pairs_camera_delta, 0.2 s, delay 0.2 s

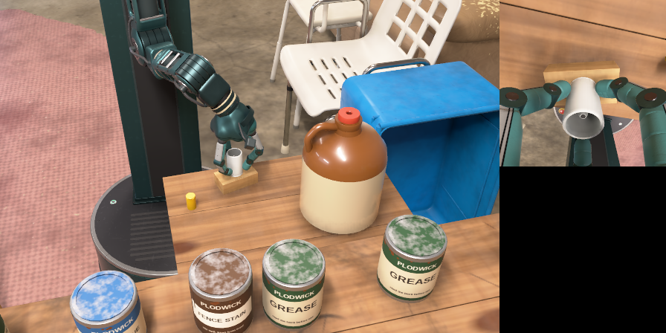R -33 -6 1234, 2 77 64, -99 -5 9, 32, tips 0 -23 152, 21 12 152, -21 12 152. Camera 1521, -2 -77 -64

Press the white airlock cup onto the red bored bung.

position x=+0 y=-8 z=-6 rotation rx=+0.0 ry=-0.1 rz=+0.0 grip=-18 thumb thumb_x=+0 thumb_y=+25 thumb_z=-13 index index_x=-31 index_y=-18 index_z=-21 middle middle_x=+31 middle_y=-18 middle_z=-21
